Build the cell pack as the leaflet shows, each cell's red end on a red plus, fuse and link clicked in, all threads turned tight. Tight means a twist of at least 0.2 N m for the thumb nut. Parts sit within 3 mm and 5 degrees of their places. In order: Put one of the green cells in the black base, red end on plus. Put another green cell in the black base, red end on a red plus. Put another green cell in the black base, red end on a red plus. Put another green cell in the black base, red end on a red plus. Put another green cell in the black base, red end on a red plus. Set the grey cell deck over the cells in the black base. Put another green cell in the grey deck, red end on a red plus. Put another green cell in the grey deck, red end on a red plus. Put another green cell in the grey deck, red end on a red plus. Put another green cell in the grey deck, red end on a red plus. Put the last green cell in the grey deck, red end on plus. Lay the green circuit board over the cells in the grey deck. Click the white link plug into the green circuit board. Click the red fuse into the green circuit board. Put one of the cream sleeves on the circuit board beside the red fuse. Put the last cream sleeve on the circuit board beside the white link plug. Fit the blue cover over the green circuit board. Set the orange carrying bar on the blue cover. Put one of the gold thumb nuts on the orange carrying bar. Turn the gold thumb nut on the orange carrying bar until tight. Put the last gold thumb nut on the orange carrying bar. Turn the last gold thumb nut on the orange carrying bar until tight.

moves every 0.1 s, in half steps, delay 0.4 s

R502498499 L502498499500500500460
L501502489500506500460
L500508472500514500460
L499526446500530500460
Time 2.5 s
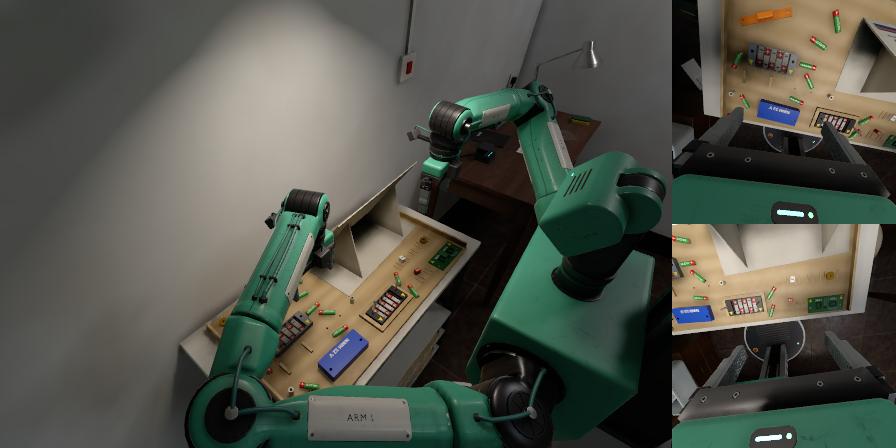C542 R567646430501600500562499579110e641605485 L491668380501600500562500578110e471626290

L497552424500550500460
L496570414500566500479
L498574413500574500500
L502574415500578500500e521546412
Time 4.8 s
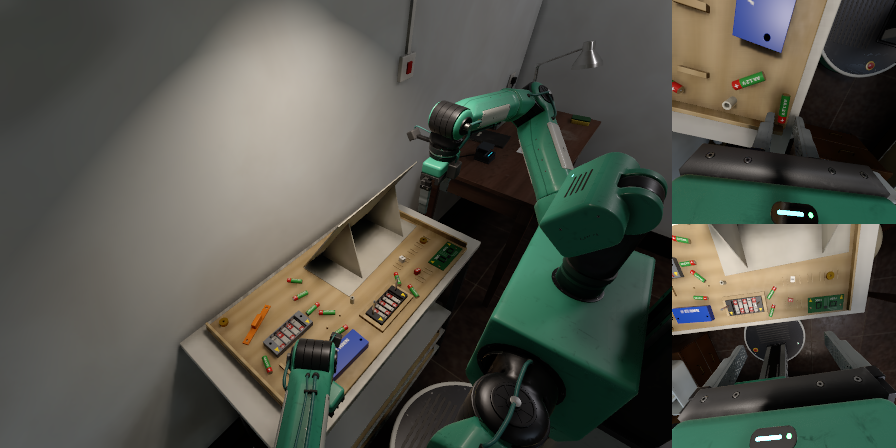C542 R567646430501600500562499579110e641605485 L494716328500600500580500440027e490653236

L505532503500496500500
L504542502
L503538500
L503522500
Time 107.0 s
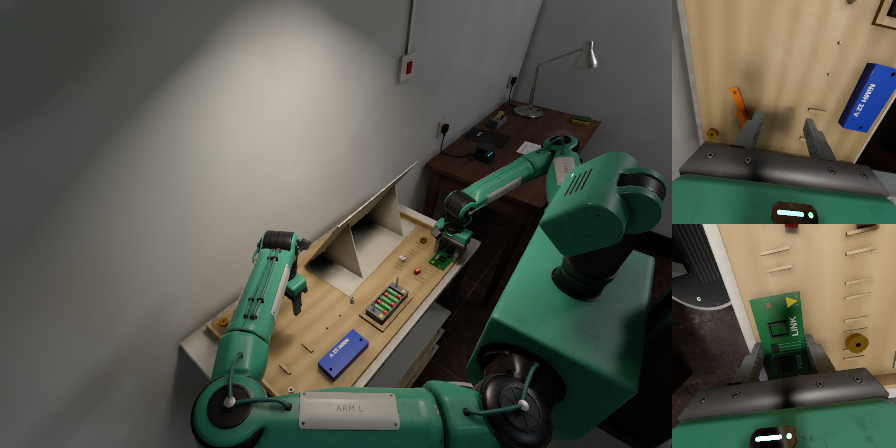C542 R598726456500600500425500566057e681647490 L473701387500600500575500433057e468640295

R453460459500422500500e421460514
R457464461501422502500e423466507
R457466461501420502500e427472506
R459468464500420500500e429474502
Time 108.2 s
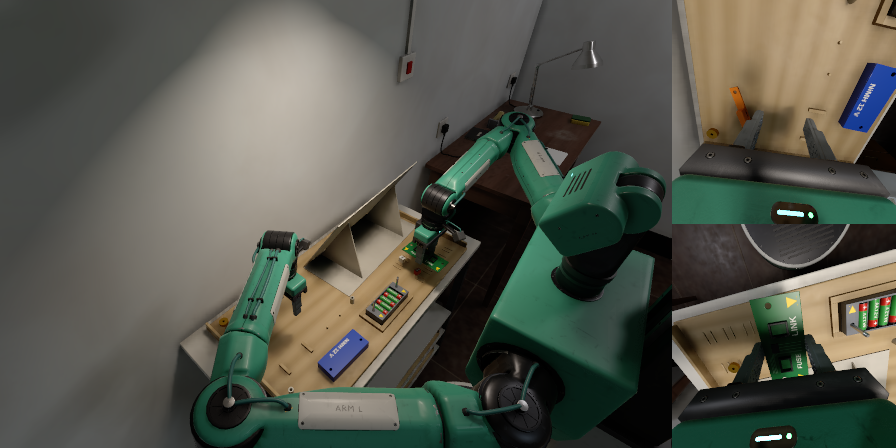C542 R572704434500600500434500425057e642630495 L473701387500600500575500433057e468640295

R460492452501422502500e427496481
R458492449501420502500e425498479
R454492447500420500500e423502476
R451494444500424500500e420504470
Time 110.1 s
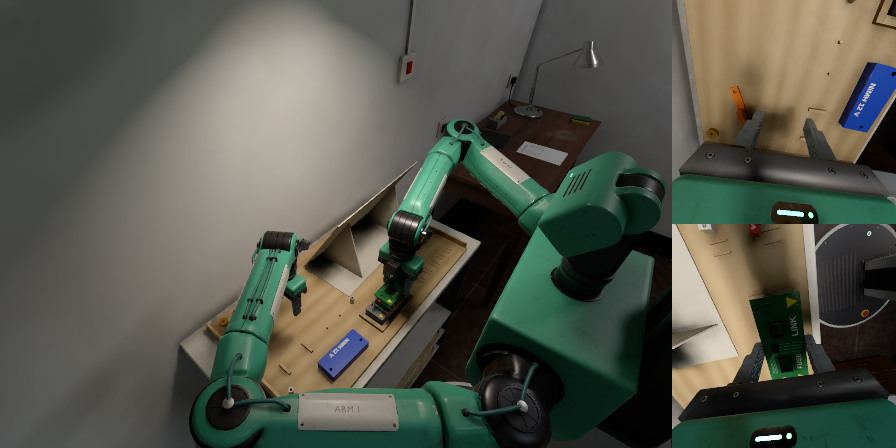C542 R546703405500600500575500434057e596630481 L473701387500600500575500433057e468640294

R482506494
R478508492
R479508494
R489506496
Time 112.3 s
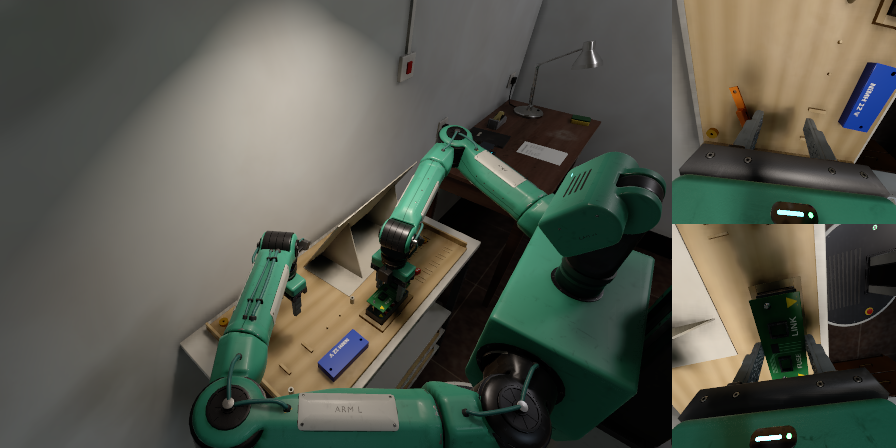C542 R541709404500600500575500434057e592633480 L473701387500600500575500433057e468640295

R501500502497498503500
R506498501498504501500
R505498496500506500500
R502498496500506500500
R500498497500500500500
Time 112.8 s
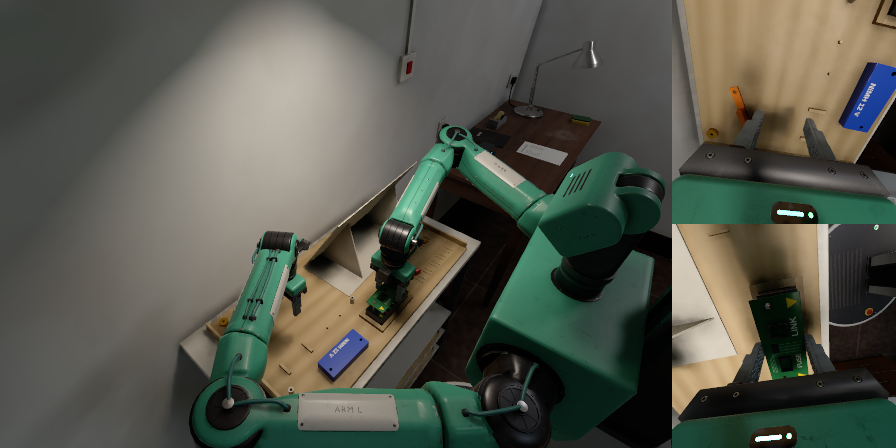C542 R541709404500600499576500435057e592634480 L473701387500600500575500433057e468640295

R500498497500498500500
R502498499
R502500499
hold
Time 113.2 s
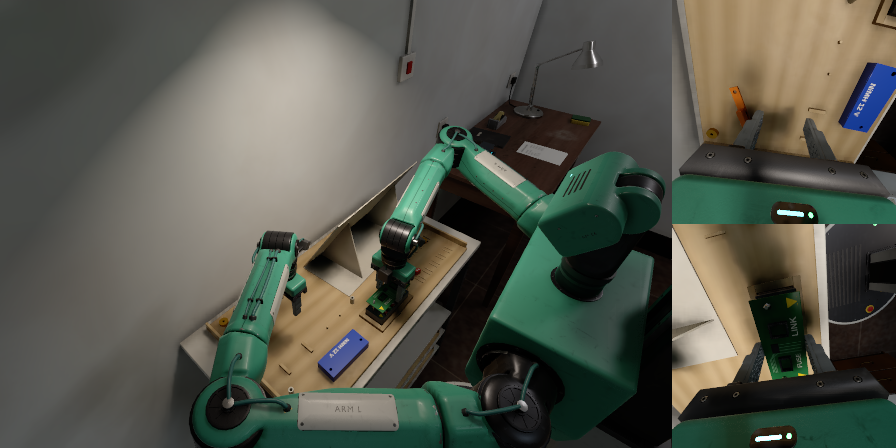C542 R541709404499600499574500433057e592634480 L473701387500600500575500433057e468640295

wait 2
R502514499498500501500
R502530499497500503500
R500538500497500503500
R500536500497500503500e500518503
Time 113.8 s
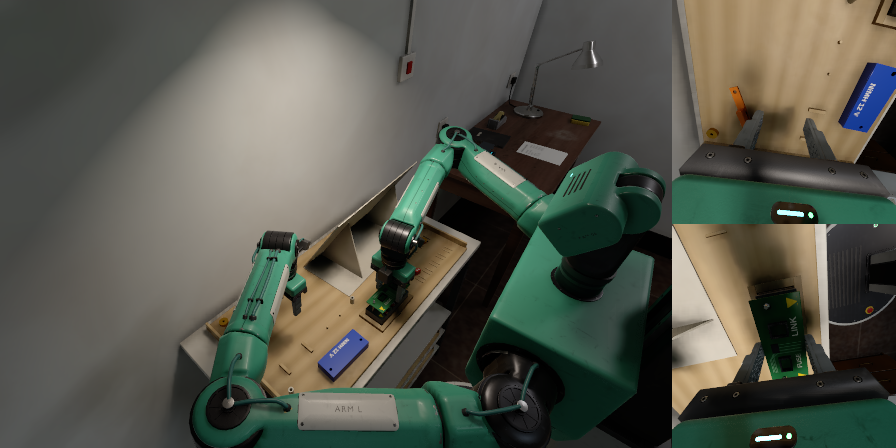C542 R541710404500600499575500433057e592634480 L473701387500600500575500433057e468640295

R502520499e498512501
R502506499e500504500
Re499504498
hold
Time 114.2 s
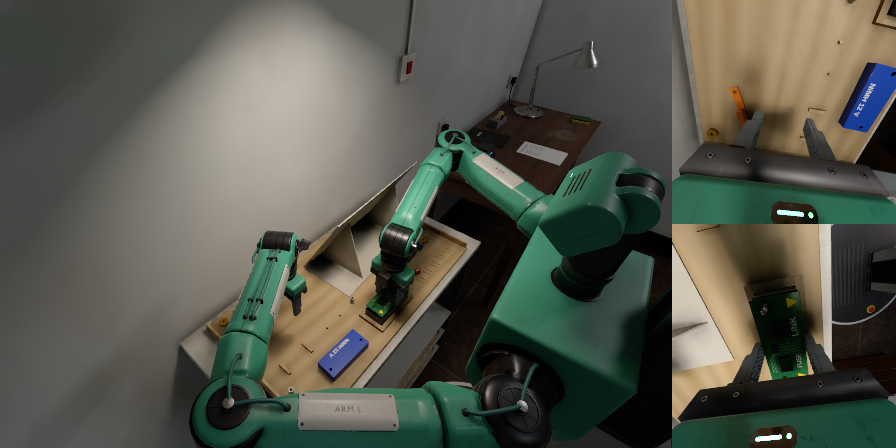C542 R541715404499600498575499434057e592638481 L473701387500600500575500433057e468640295

hold
R502502499
R502500499500500500500
hold
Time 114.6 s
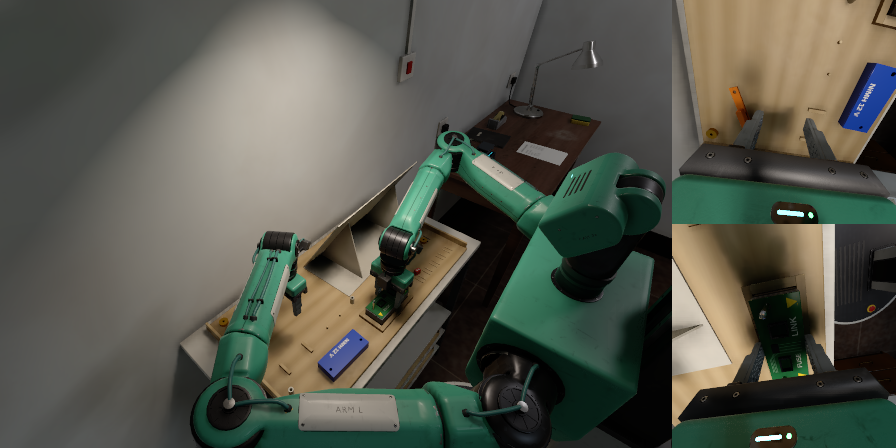C542 R541717404499600497575499433057e592638481 L473701387500600500575500433057e468640294

R502500499498500501500
hold
hold
R502498499500500500500
hold
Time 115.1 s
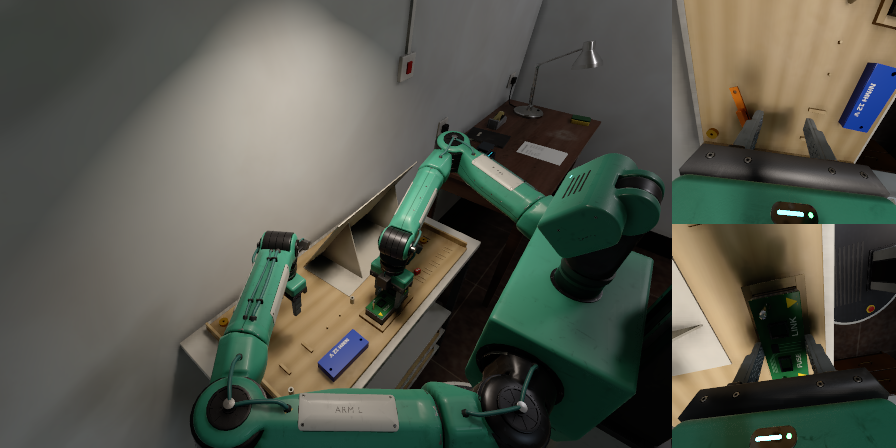C542 R541717404499600497575498433057e592638481 L473701387500600500575500433057e468640295

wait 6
R502498499500500500512
hold
hold
hold
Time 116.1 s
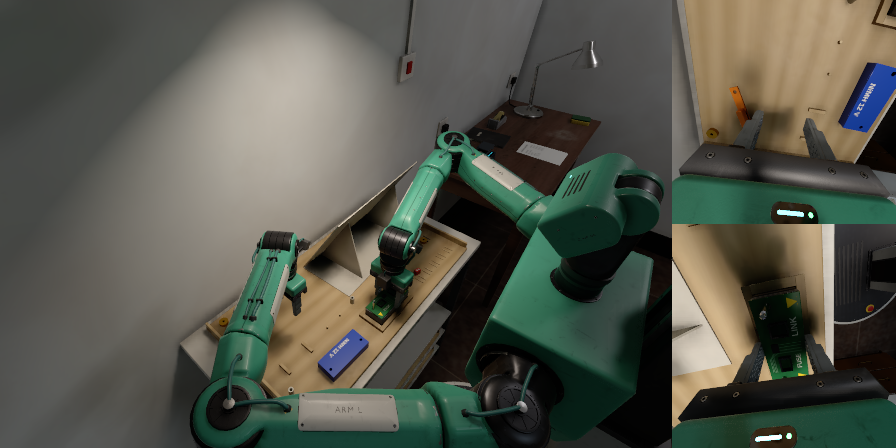C542 R541717404499600496575498434057e592638481 L473701387500600500575500433057e468640294

R503496500
R503488500
R501478502
R501472502
R503472500
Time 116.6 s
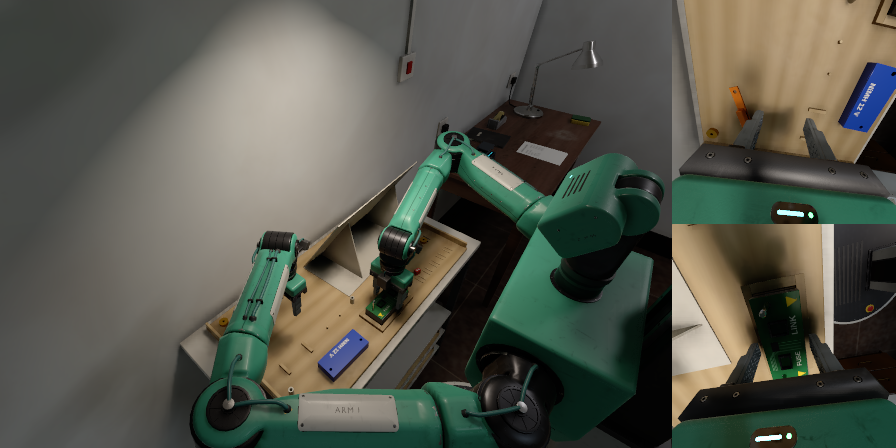C542 R541717404499600496575498434069e592638481 L473701387500600500575500433057e468640294

R503484500
R503494500
R503498500
hold
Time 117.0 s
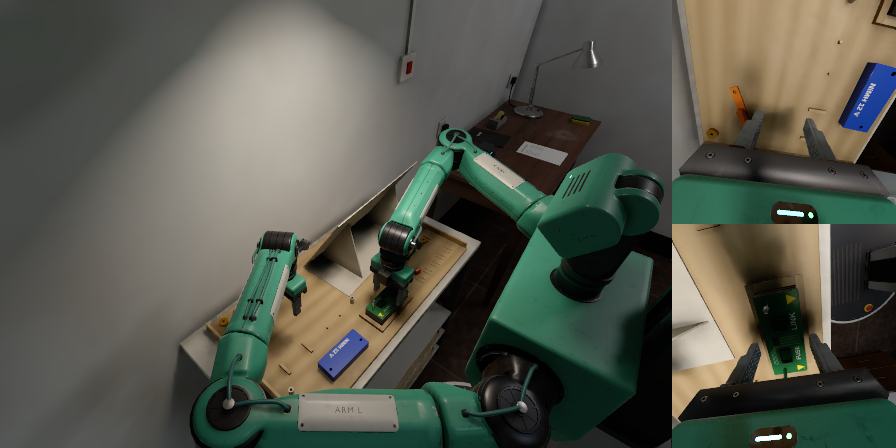C542 R541712404499600496575498433069e593636481 L473701387500600500575500433057e468640294

R506496501501500502462
R520490502501502502500
R539484504500506500500
R569492505502514499500
R587502511503518497500
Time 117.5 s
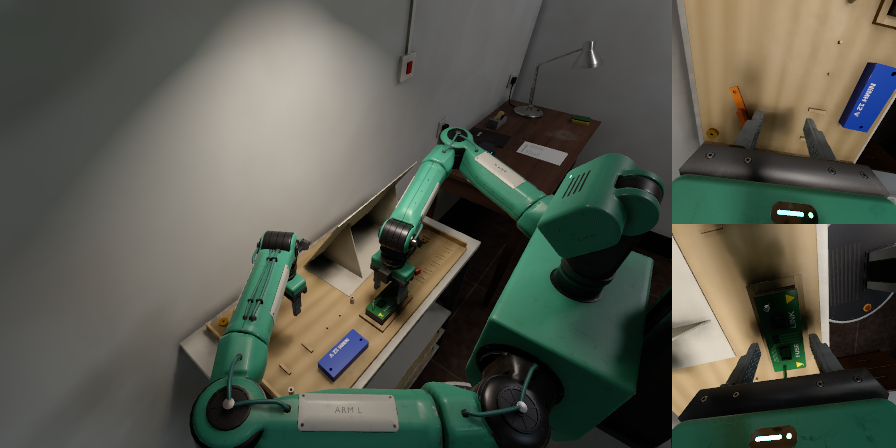C542 R541711404499600496575498433069e593635481 L473701387500600500575500433057e468640294

R583508525503518497500e555496525
R561510545504514499500e566498529
R537512573e583508535
R514510595502504499500e596514537
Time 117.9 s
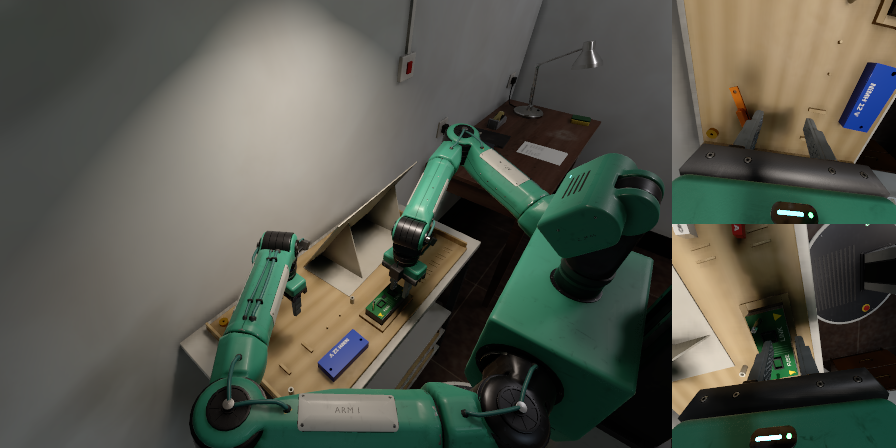C542 R552709405499600497570499428031e598634483 L473701387500600500575500433057e468640294

R497508612
R486508618
R488508614
R492508603
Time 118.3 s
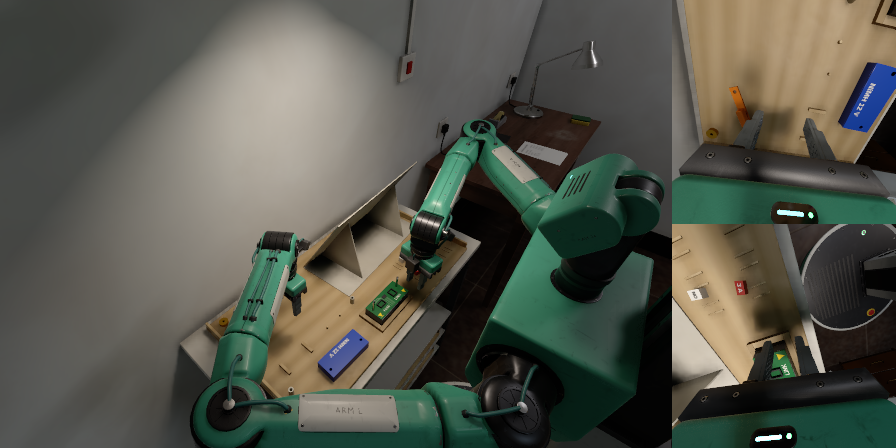C542 R562711414499600500564500423031e613634490 L473701387500600500575500433057e468640294

R497512578
R500516547
R501512520
Re496494498
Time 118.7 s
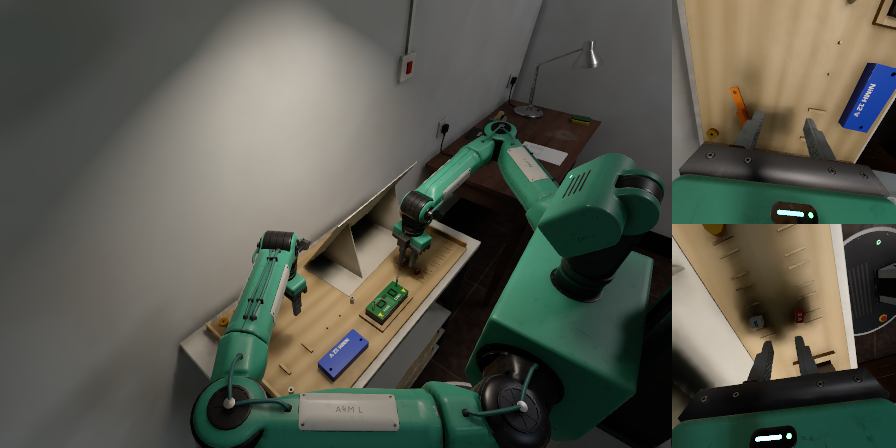C542 R560714441500600499563499422031e632638495 L473701387500600500575500433057e468640294

hold
R500496497
R500500497
R499514498
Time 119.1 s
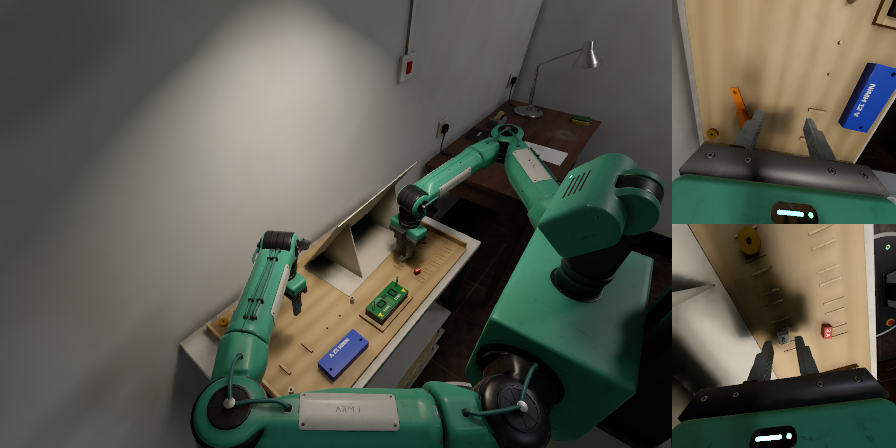C542 R560717450500600499563499422031e639640496 L473701387500600500575500433057e468640294

R497526500
R497532500500498500500
R500528500
R502516499
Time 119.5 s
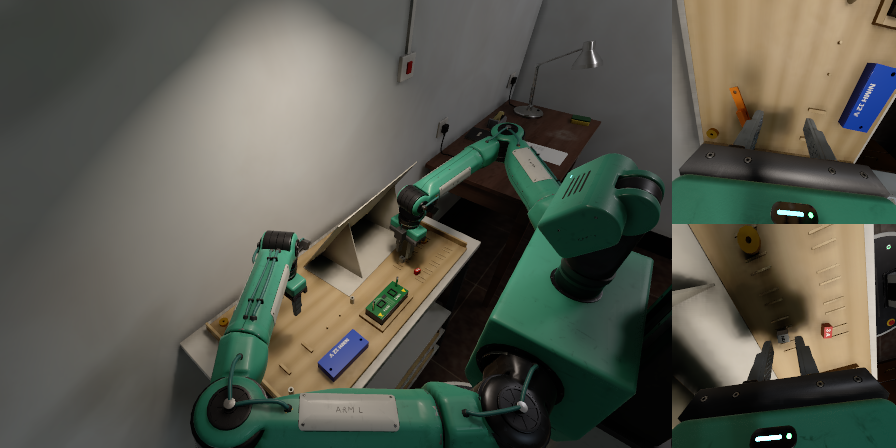C542 R560717450500600500563500422031e638639496 L473701387500600500575500433057e468640295

hold
hold
hold
hold
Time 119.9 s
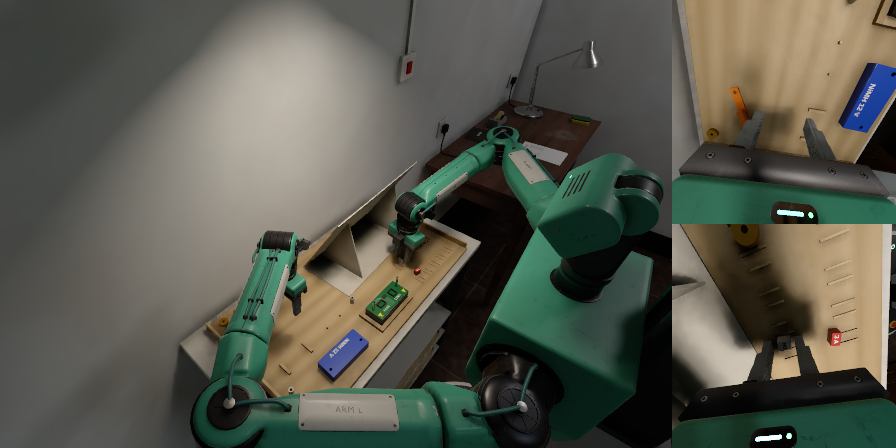C542 R559723450500600500564499423031e637642496 L473701387500600500575500433057e468640295

hold
hold
R500498497
hold
hold
R502498499500500500469
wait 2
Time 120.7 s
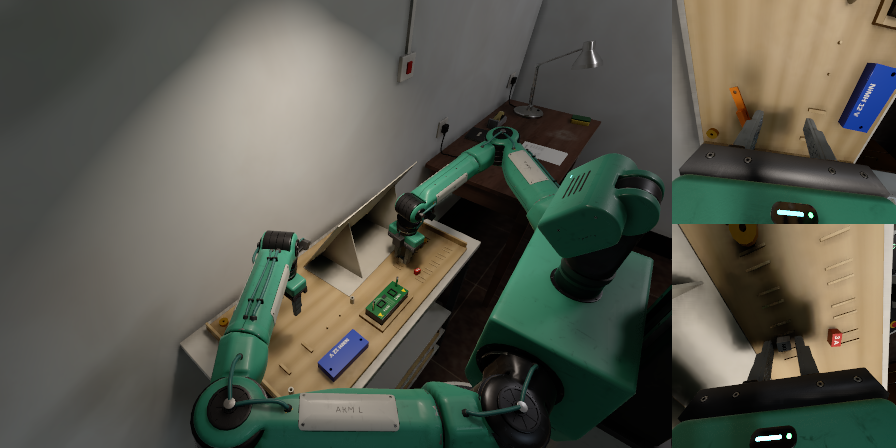C542 R559723450500600500564500423031e637643496 L473701387500600500575500433057e468640294

hold
hold
hold
R497480490
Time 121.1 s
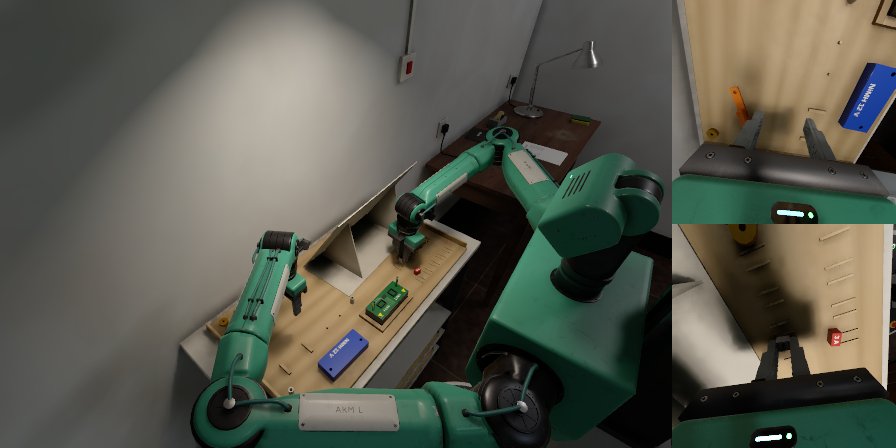C542 R559723450500600500564500423017e636643496 L473701387500600500575500433057e468640294

R489460478
R476442455
R462432433500496500500
R451430416500492500500e413456476
R449434407500490500500e403454468
R458442402500488500500e407458463
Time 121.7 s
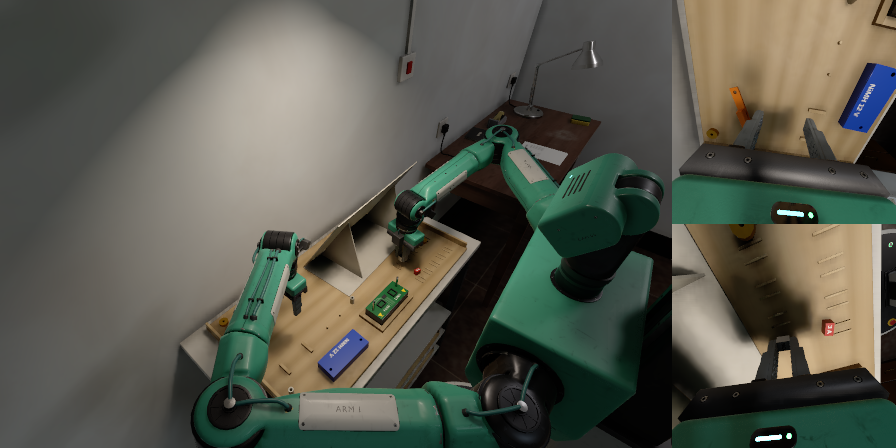C542 R557718447500600500564500423017e635641496 L473701387500600500575500433057e468640294

R471448402500488500500
R487466412498490501500
R502488428498492501500
R510522450498494501500
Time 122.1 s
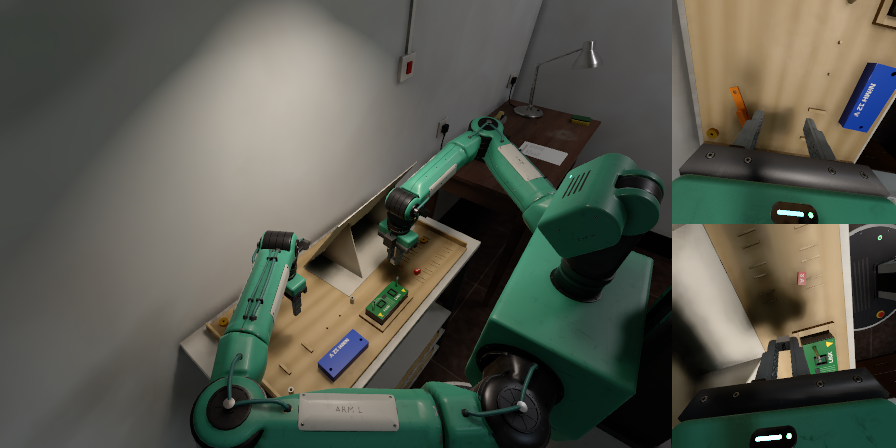C542 R547704429500600500568500427017e618632491 L473701387500600500575500433057e468640295

R510548468500494500500
R506560482
R502552493
R503530497
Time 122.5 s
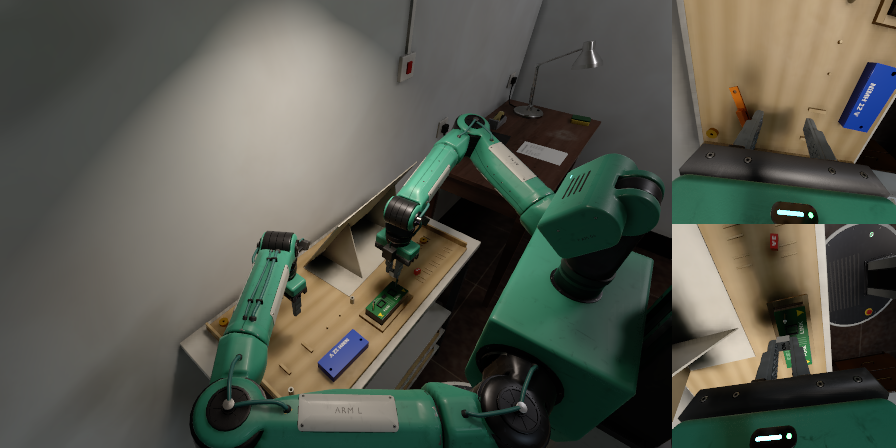C542 R545699412500600500573500432017e603626484 L473701387500600500575500433057e468640295

hold
hold
hold
hold
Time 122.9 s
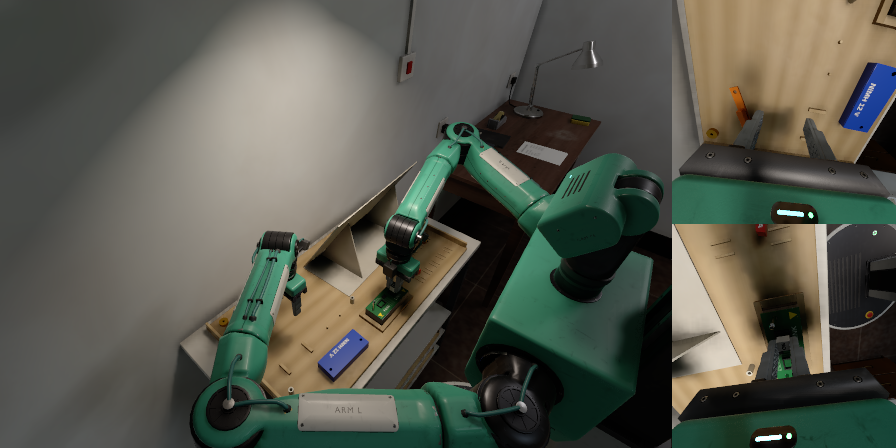C542 R545710409500600500575500433017e598632483 L473701387500600500575500433057e468640295

hold
R501498502
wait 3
R503502500
R501506502
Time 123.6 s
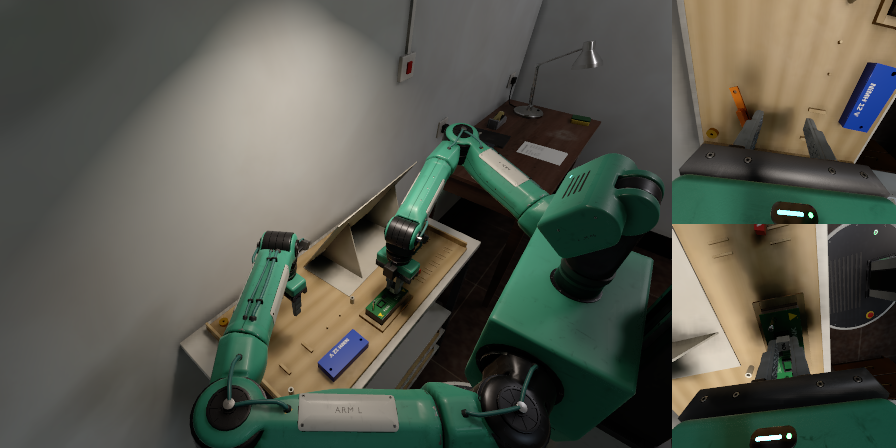C542 R545711409500600500575500433017e597633483 L473701387500600500575500433057e468640294

R501508502
R500510500
R502510499
R503506500
R503502500
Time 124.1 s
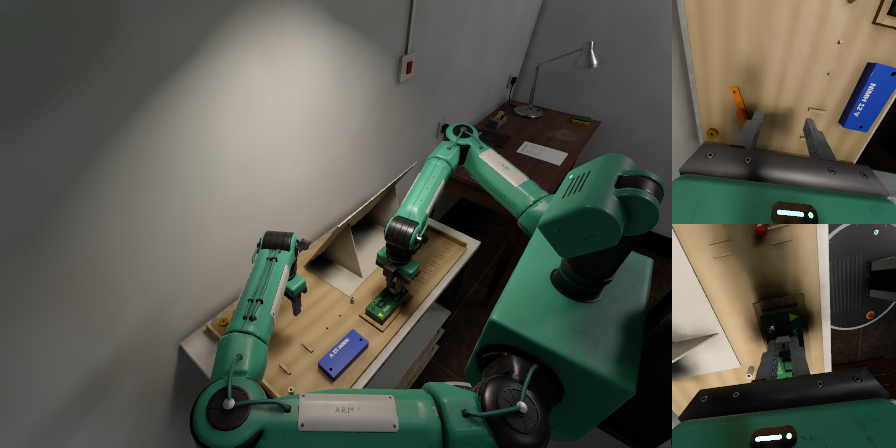C542 R545711409500600500575500433017e597633483 L473701387500600500575500433057e468640294

hold
hold
R503494500
R503486500e503490500
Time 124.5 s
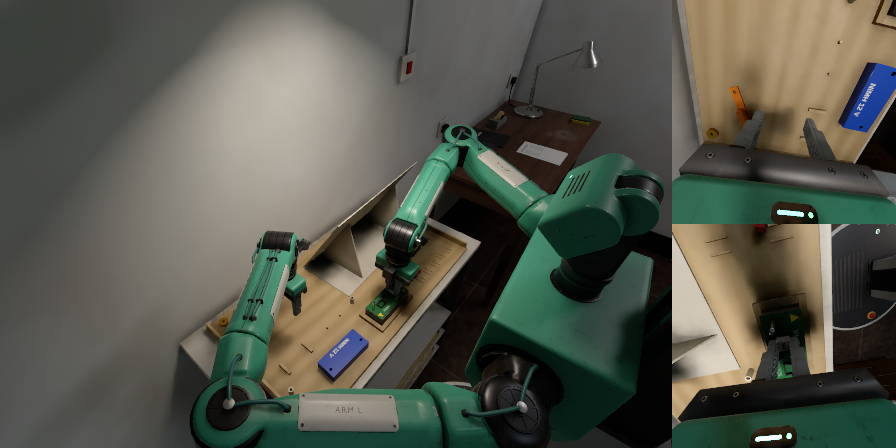C542 R545713409500600500575500433017e597635483 L473701387500600500575500433057e468640294

R503486500e503490500
Re502494499
hold
hold
hold
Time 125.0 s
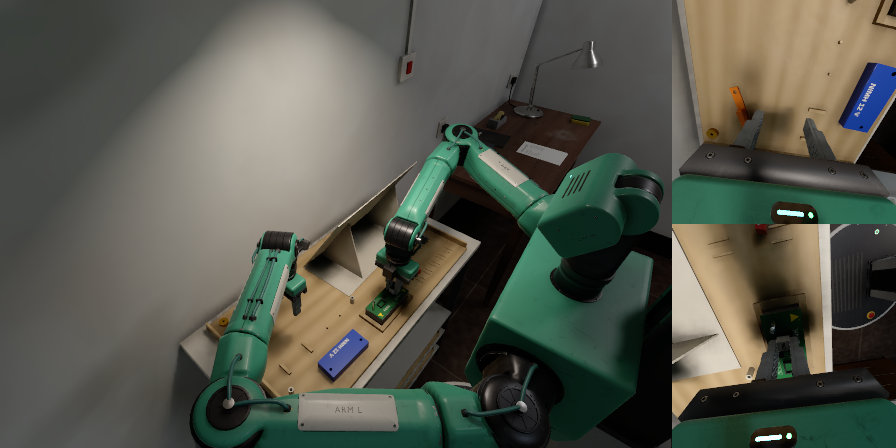C542 R545712409500600500575500433017e597634483 L473701387500600500575500433057e468640295

R503502500
R503508500
R503510500
R502510499
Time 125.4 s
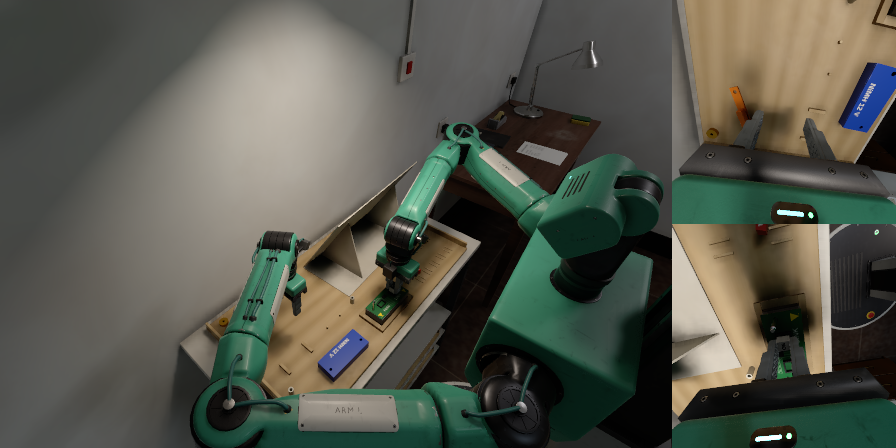C542 R545711409500600500575500433017e598633483 L473701387500600500575500433057e468640294

R502508499
R503498500
hold
hold
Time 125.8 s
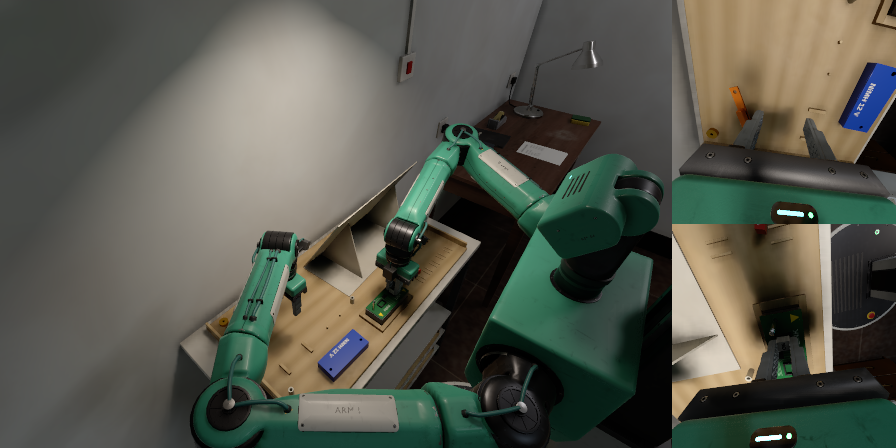C542 R545713409500600500575500433017e597633483 L473701387500600500575500433057e468640294

hold
hold
hold
R502500499
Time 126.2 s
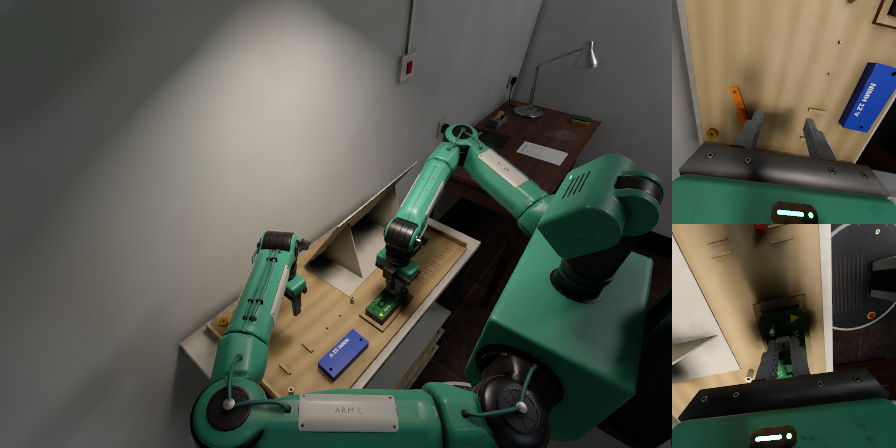C542 R545713409500600500575500433017e597634483 L473701387500600500575500433057e468640294

hold
R502504499
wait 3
R503506500
hold
R502504499
hold
R500504500
R501504502
R503504503
hold
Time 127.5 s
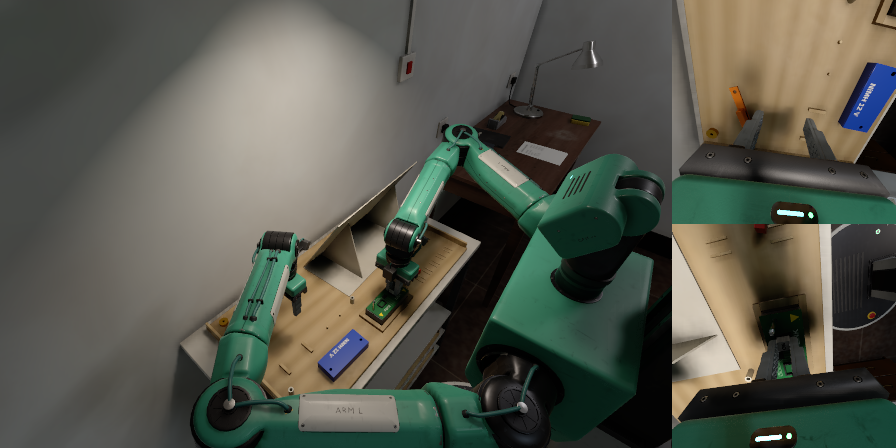C542 R545713409500600500575500433017e597634483 L473701387500600500575500433057e468640295

R504506502
R506506501
R507504499
hold
R506506495
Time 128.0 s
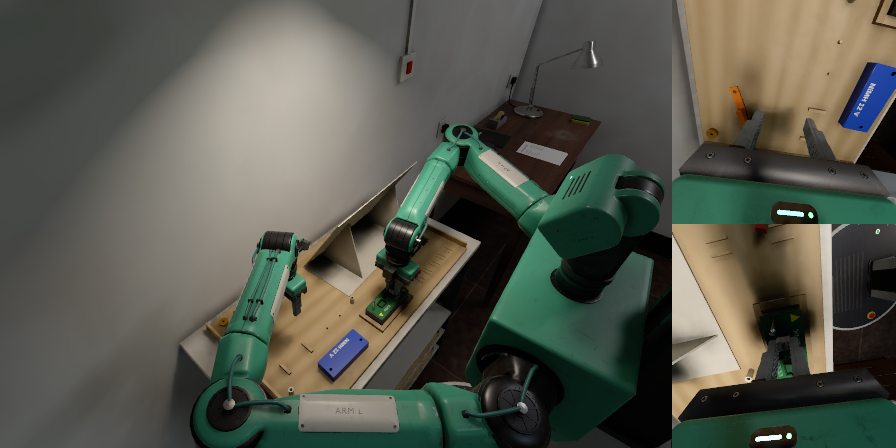C542 R545713409500600500575500433017e597634483 L473701387500600500575500433057e468640294

hold
R505504496
R502504496
R499504496
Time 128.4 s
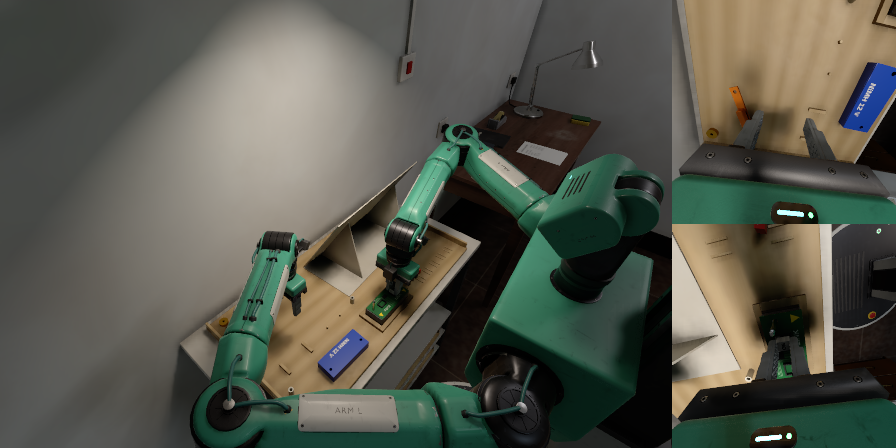C542 R545713409499600500575500433017e598634483 L473701387500600500575500433057e468640295

hold
R499504498
R498506501
R500506503
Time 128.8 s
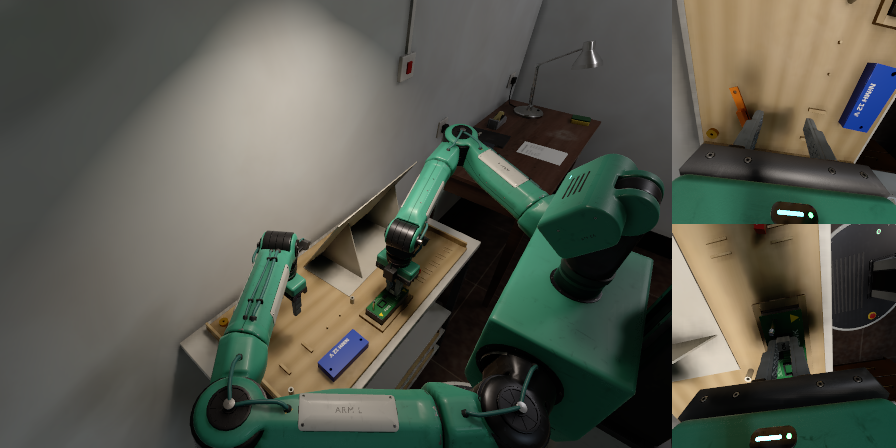C542 R545713409500600500575501433017e597634483 L473701387500600500575500433057e468640295

R499504506
R498504507
R499504506
R504506505
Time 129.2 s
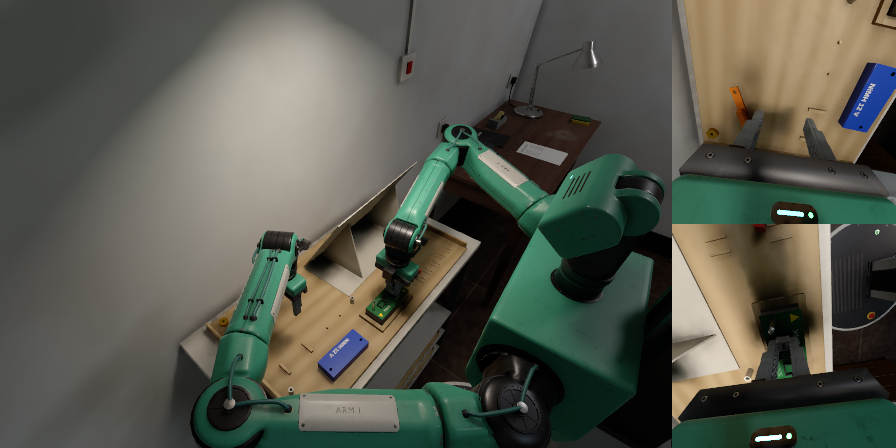C542 R545713409500600500575500434017e597634483 L473701387500600500575500433057e468640295

R505506506
R507504505
R508504504
R508506501
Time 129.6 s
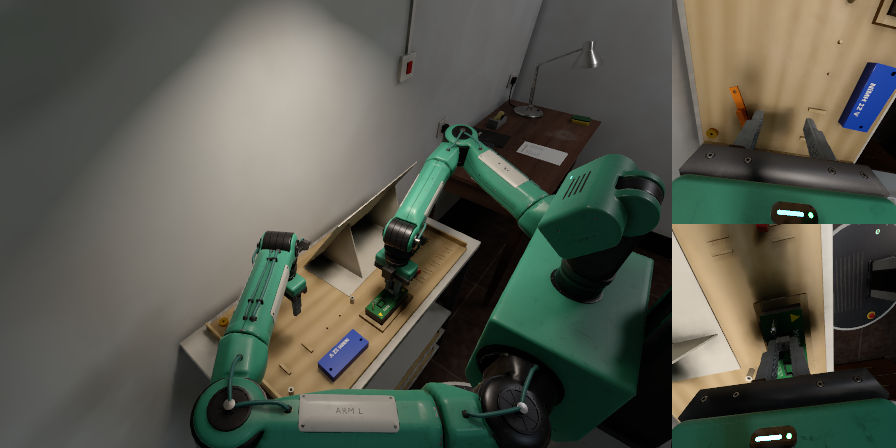C542 R545713409500600500575500434017e597634483 L473701387500600500575500433057e468640294

R508506501
R510506499
R510504497
R511506494
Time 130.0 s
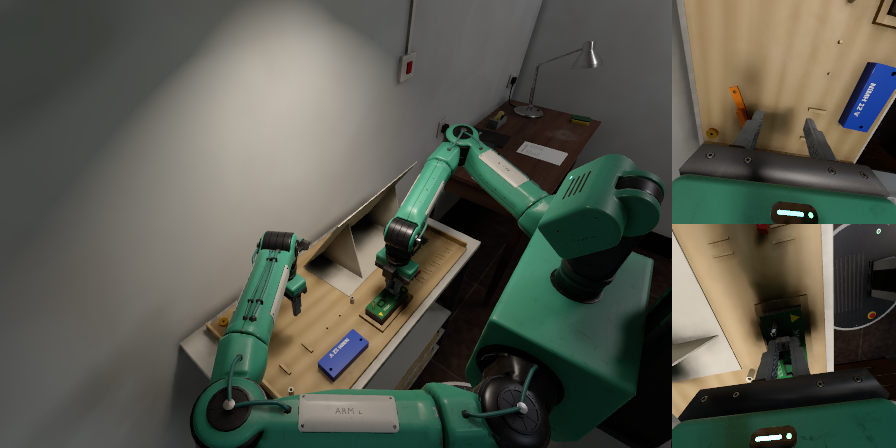C542 R545713410500600500575500434017e598634483 L473701387500600500575500433057e468640294

R509506495
R509506495
R508504494
R506504492
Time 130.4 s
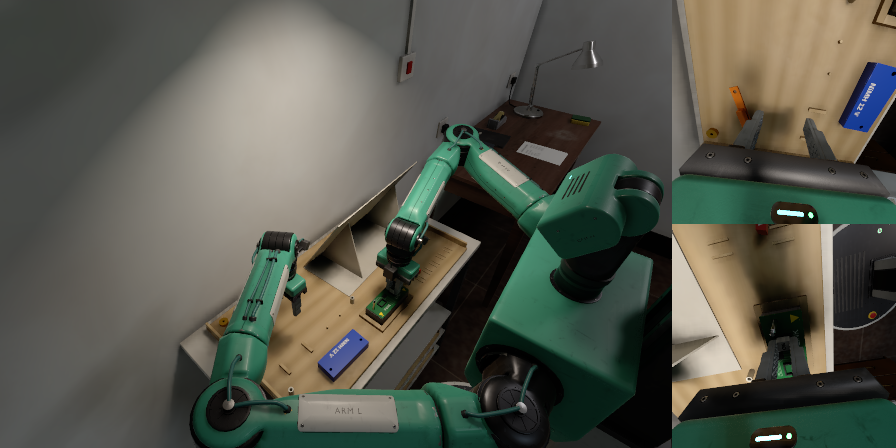C542 R546713410499600500575501434017e598634484 L473701387500600500575500433057e468640294

R505506491
R504506489
R504504489
R504504492
